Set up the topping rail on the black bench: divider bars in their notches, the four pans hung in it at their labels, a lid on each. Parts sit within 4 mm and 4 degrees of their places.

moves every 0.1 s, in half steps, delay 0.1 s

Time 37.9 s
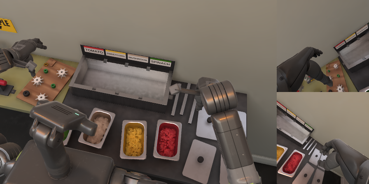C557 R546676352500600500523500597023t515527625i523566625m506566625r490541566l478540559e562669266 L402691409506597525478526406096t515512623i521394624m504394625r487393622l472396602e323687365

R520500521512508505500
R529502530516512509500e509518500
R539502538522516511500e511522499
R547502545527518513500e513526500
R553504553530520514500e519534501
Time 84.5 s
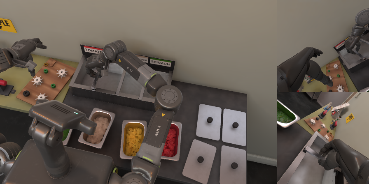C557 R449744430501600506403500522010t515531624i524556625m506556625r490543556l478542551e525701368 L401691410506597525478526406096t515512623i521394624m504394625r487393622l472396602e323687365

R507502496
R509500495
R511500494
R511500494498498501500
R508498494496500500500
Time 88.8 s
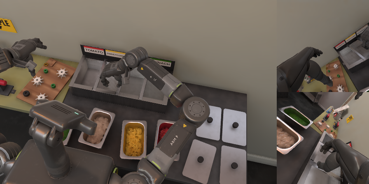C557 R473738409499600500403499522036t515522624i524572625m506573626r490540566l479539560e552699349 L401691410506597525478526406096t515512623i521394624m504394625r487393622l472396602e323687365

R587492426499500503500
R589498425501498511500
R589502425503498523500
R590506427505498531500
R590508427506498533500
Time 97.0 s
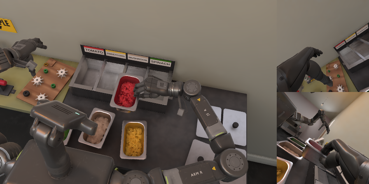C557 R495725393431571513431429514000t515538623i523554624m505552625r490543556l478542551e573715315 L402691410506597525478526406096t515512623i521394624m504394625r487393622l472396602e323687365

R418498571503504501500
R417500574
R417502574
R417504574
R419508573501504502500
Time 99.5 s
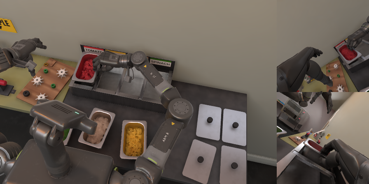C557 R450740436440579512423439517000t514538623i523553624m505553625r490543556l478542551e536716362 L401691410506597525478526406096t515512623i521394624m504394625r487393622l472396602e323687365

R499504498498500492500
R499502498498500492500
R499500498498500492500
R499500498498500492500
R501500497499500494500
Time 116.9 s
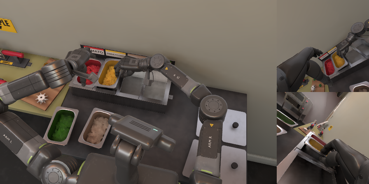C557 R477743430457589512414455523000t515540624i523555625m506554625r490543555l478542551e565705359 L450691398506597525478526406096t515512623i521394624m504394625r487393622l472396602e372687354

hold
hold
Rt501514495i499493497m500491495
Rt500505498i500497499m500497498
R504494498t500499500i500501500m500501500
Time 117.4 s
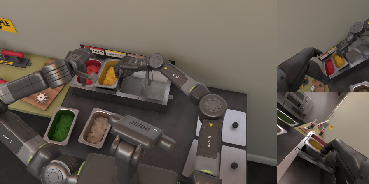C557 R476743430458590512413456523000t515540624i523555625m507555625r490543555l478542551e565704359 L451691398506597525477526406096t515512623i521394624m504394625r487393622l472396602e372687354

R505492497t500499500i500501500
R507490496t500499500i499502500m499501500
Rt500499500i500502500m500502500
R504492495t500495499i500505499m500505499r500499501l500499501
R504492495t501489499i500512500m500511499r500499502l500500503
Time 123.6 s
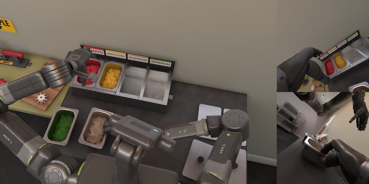C557 R464757364433571522433430523000t515541623i523555625m507556625r491540563l479539557e587715349 L450691398506597525477526406096t515512623i521394624m504394625r487393622l472396602e372687354

R501480497r500500497
R503470496
R504462498r499500497l500500498e502466499
R506448499e505454497
R512432501e510440490
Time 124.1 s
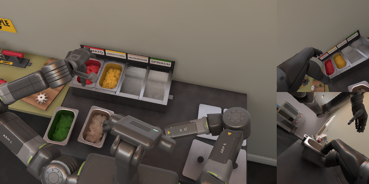C557 R464752364433571522432430523000t515541623i523555625m506556625r491540559l479540554e587710349 L450691398506597525477526406096t515512623i521394624m504394625r487393622l472396602e372687354

R523424517501498502500r500501498l500501498e523448479
R535426545
R548434568501496502500
R554440580
R559448584499496503500m499490494r500502499l500501499
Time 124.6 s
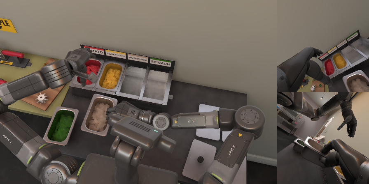C557 R472734374433571521432429521000t515541623i523555625m506556625r490541557l479541551e597702342 L450691398506597525477526406096t515512623i521394624m504394625r487393622l472396602e372687354

R560456586501496502500
R561470588501496502500
R560484590501496502500
R561498592500496500500
R562504594500496500500
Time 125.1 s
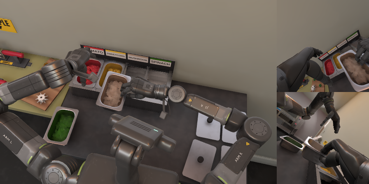C557 R485727395432571519432429519000t515541623i523555625m506555625r490543556l478542551e599712340 L450691398506597525477526406096t515512623i521394624m504394625r487393622l472396602e372687354

R560508590501496502500
R557508585501496502500t503517494i498490496
R549506571
R536504551500498500500
R522500529
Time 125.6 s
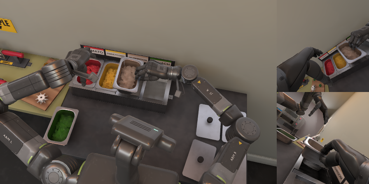C557 R500729417431571516431429517000t515541624i523555625m506555625r490543556l478542551e593720345 L451691398506597525477526406096t515512623i521394624m504394625r487393622l472396602e372687354

R510498510
hold
R501496497
hold
hold
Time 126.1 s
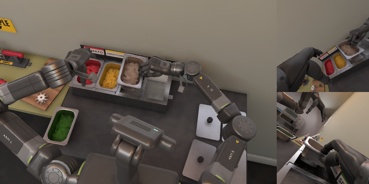C557 R503730421431571516431430516000t515541624i523555625m506555625r490543556l478542551e591720346 L450691398506597525477526406096t515512623i521394624m504394625r487393622l472396602e372687354

R502496499499502498500
R504498503498502492500
R504500507497504486500
R504504507495504482500
R503512505495504487500
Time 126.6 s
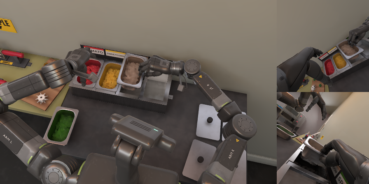C557 R503731423437576516426435519000t515541624i523555625m506555625r490543556l478542551e590715347 L451691398506597525478526406096t515512623i521394624m504394625r487393622l472396602e372687354

R504524503497502490500
R502532499499502494500
R504534498499500494500
R503528496498500492500
R501518497497500490500
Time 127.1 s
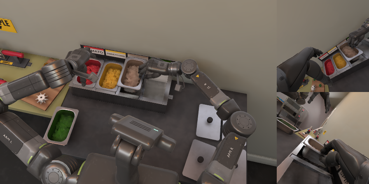C557 R504739423444582514421442522000t515541624i523555625m506555625r490543556l478542551e589715348 L451691398506597525477526406096t515512623i521394624m504394625r487393622l472396602e372687354

R499510498499500489500
R499508498499500489500
R499504498497500490500
R499502498498500492500t504516494m499489494e492494506
R499500498499500494500e492496506
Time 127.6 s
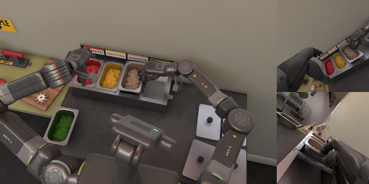C557 R503742424452587512416451523000t515541624i523555625m506555625r490543556l478542551e588712349 L450691398506597525477526406096t515512623i521394624m504394625r487393622l472396602e372687354

R501500497499500494500e495494503
R501498497499500494500e493490504
R501500497499500494500e492492506
R499498498
hold
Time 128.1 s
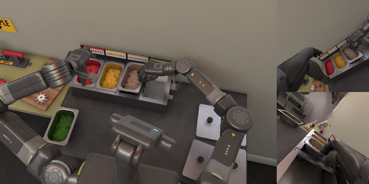C557 R503743424458590511413456524000t515540624i523555625m505554624r490543556l478542551e586710350 L450691398506597525478526406096t515512623i521394624m504394625r487393622l472396602e372687354

hold
hold
R503496496500500500500t501508497i499494498m501495497
R503494496t500501500i500499500m500499500
R505492497t500499500i500501500m500501500
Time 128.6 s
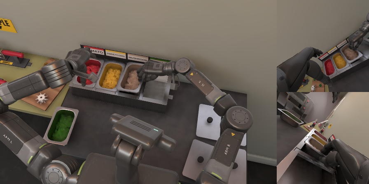C557 R503743424458590511413457524000t515540624i523555625m505554624r490543556l478542551e586710350 L451691398506597525477526406096t515512623i521394624m504394625r487393622l472396602e372687354

Rt500499500i500502500m499501500
R505492497t500499499m499502499
R504494495t500499499i500503499m500502499
R504492495t500492500i500508500m500509500r500499504l500499503
Rt500485499i500513500m501516500
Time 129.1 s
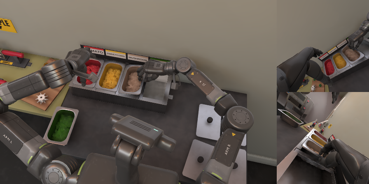C557 R504743423458590511413457524008t515535624i523558625m504558625r490543556l478542551e587709350 L450691398506597525477526406096t515512623i521394624m504394625r487393622l472396602e372687354

R504492498t501483499i500513500m501513500r500498507l501498506
R505496497t500490500m501507500l500499503
R505494497t500498500r499500504
R504492495t500502501m501500501r500500502l500500502
R509480495r500500502
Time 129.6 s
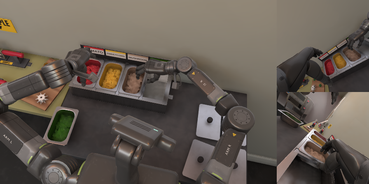C557 R505741423458590511413457524037t515520624i523572625m506572625r490541563l478540556e587709349 L450691398506597525477526406096t515512623i521394624m504394625r487393622l472396602e372687354

R510468493
R495460482501500502500r500500502l500500502
R472460469502500504500r500499501
R446478454502498508500
R424498443503498510500l501499501
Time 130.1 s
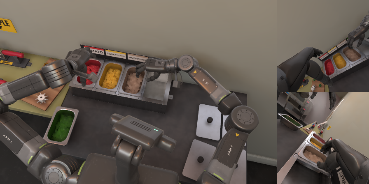C557 R503734420457590511414456523036t515521625i523572625m506572626r490541566l478540559e589705348 L451691398506597525477526406096t515512623i521394624m504394625r487393622l472396602e372687354

R414510437503498510500
R413510435504498512500
R412510434502496512500
R412512434502496512500
R413510435504498512500
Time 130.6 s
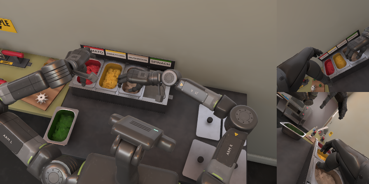C557 R482736405449585512417447521036t515521625i523572625m506572626r490540566l479539560e588706349 L450691398506597525477526406096t515512623i521394624m504394625r487393622l472396602e372687354

R414510437504498512500
R413508435504498512500
R412510434501498511500
R413510435503498510500
R414510437504498512500
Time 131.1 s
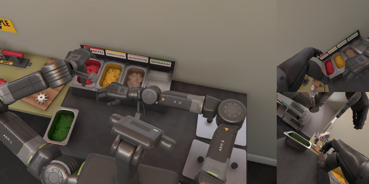C557 R457739388440579513423439518036t515521625i523572625m506572626r490540566l479539560e575701355 L450691398506597525477526406096t515512623i521394624m504394625r487393622l472396602e372687354

R413510435504498512500
R414510437504498512500
R418510440503498510500e419490518
R424510443503498510500e422498515
R442506456502498508500e442514511
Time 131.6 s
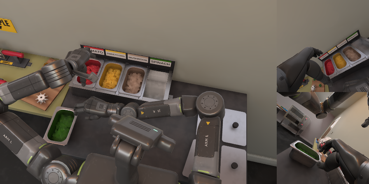C557 R437742374434573514428432515036t515521625i523572625m506572626r490540566l479539560e560698360 L450691398506597525478526406096t515512623i521394624m504394625r487393622l472396602e372687354

R461502469501498506500e465524507
R483498484e484518504
hold
hold
hold
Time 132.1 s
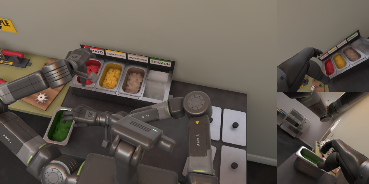C557 R427743368430571514431429513036t515521625i523572625m506572626r490540566l479539560e552701361 L451692398506597525477526406096t515512623i521394624m504394625r487393622l472396602e373687354

R501510497e501520502
R502526499e504540503
R502540499e504560503
R500546500e502566499
R495544498e498566496
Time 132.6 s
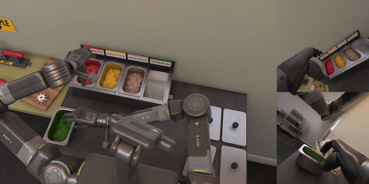C557 R427748368430570514431429513036t515521625i523572625m506572626r490540566l479539560e552708362 L450691398506597525478526406096t515512623i521394624m504394625r487393622l472396602e372687354

R492534498e495558496
R492524498e494544497
R496516500e495530498
R500506500500502500500e497514499
R502500499e497506499
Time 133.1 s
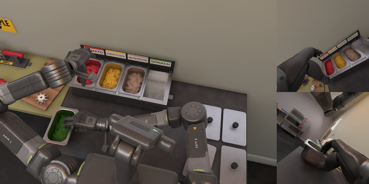C557 R425757368430570514431429513036t515521625i523572625m506572626r490540566l479539560e552721361 L450692398506597525478526406096t515512623i521394624m504394625r487393622l472396602e372687354

hold
R501498497
hold
hold
Rt500504500i501499501m500496500
Rt500506500i501497501m500494500
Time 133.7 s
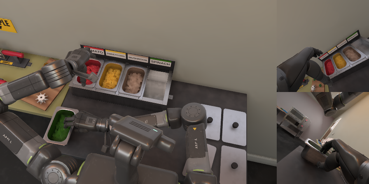C557 R425757368431571514431429514036t515521625i523572625m506572626r490540566l479539560e552722361 L450691398506597525477526406096t515512623i521394624m504394625r487393622l472396602e372687354

Ri500496501
Rt500505500i500494500m500494500
Rt500505500i500493500m500494500
Rt500505500i500493500m500494500
Rt500505500i500493500m500494500
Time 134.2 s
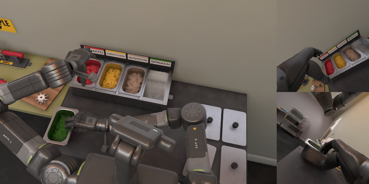C557 R425757368431571514431429514021t515529625i524566626m506564626r490540566l479539560e552722361 L450691398506597525477526406096t515512623i521394624m504394625r487393622l472396602e372687354

Rt499505500i500493500m500494500
Rt499505500i500493500m500494500
Rt500500499i500493499m500494499
Ri500494499m500494499
Rt501509497i499495498m500497498l500500499
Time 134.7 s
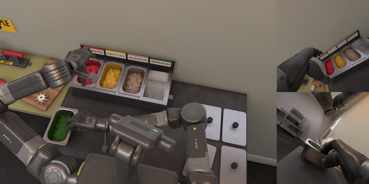C557 R425757368431571514431429514007t515534625i524556626m506554626r490540566l479539560e552721361 L450691398506597525477526406096t515512623i521394624m504394625r487393622l472396602e372687354

Rt502518494i498493497m499495497r500500497l500500498
Rt502525491i497491496m499493495l501500497
Rt502521492r500500497
Rt502518494i498490497m499490495r500500497l501501497
R501494497t502515494i498490496m499489494r500500497
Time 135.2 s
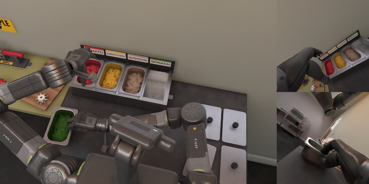C557 R425757368431571514431429514000t515540623i523554625m506554625r490540563l479539557e552721361 L450691398506597525477526406096t515512623i521394624m504394625r487393622l472396602e372687354

R501486497r500500497l500500498
R501476497t502516494m500490494r500500497l500500498
R504466498e504482503
R505458497t503517494i499492497r500501498l500501498e507480501
R512440498e514470501
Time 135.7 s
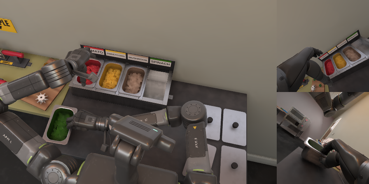C557 R426753368431571514430430514000t514539623i523553625m506554625r491540559l479540553e552717361 L450691398506597525477526406096t515512623i521394624m504394625r487393622l472396602e372687354

R522426502e522456499
R549432515r499501498l500501499
R573446531
R592458539
R597462541r500502499l500501499
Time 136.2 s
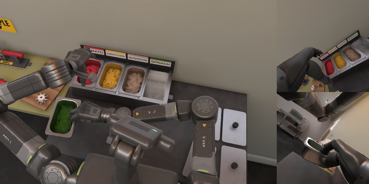C557 R437738373431571514431429514000t515539623i524554625m506554625r490541557l478541552e566707359 L450691398506597525477526406096t515512623i521394624m504394625r487393622l472396602e372687354

R600462542
R597462541501502502500
R597464541
R597462541
R600462542
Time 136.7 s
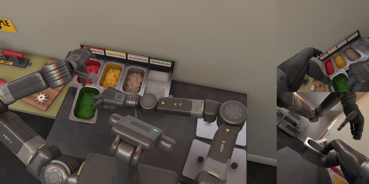C557 R461730384431570515431429514000t515539623i524554625m506554625r490543556l478542551e587704350 L450691398506597525477526406096t515512623i521394624m504394625r487393622l472396602e372687354

R600464542
R601468544500502500500e552504461
R601474544
R601484544
R601494544
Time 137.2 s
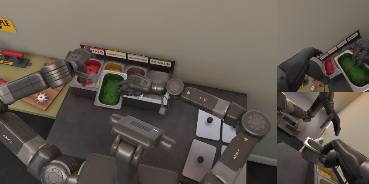C557 R486723395431571516431429515000t515539623i524554625m506554625r490543556l478542551e600705340 L451691398506597525477526406096t515512623i521394624m504394625r487393622l472396602e372687354

R601506544t503516494m499489493
R600514542501502502500
R600518542
R600518542500502500500
R594518540
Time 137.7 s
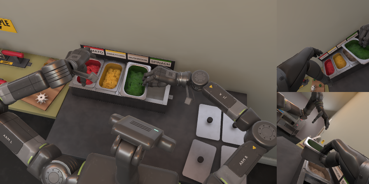C557 R509725406431570516431429516000t515539623i524554625m507554625r490543556l478542551e605709334 L451691398506597525477526406096t515512623i521394624m504394625r487393622l472396602e372687354

R588516537
R568512529
R546506518
R520502507
R507498501
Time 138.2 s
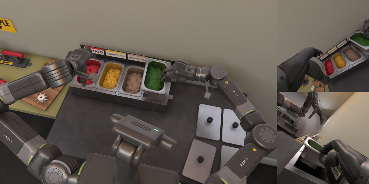C557 R529730415431571516431429516000t515539623i524554625m507554625r490543556l478542551e606713334 L451691398506597525477526406096t515512623i521394624m504394625r487393622l472396602e372687354

hold
hold
R501498502496504497500
R501500506494506494500
R502506508494506492500
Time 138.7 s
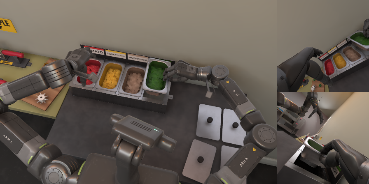C557 R530730415432572516431430517000t515539623i524554625m507554625r490543556l478542551e605712334 L451691398506597525477526406096t515512623i521394624m504394625r487393622l472396602e372687354

R501514506493506490500
R502526504494504492500
R500534500496502493500
R501534497498500492500
R501526497498500492500
